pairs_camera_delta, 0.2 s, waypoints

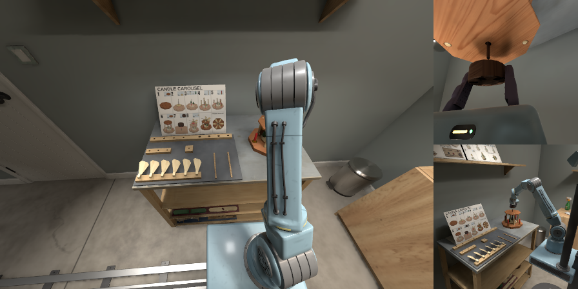R 297 -175 751, 15 32 94, -94 -24 23, 57. Base. Camera 660, 0 -68 -73

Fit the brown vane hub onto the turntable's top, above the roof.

position x=+0 y=+3 z=+3 grip=-12
